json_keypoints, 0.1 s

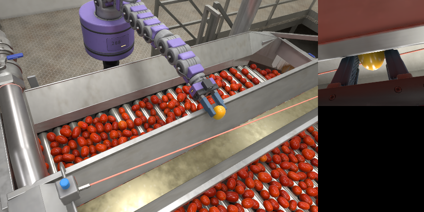R 1008 40 468, 97 1 -26, -1 100 0, 43. Base. Camera 1360 -476 1109, -54 39 -75, 49 86 9
{"arm": {"points": [892.6, 38.6, 499.4, 1009.0, 8.8, 468.0, 1008.0, 72.0, 468.1]}, "base": [0.0, 0.0, 0.000]}

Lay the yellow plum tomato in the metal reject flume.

{"arm": {"points": [893.1, 39.3, 499.6, 1009.4, 10.8, 468.3, 1008.5, 71.5, 468.4]}}
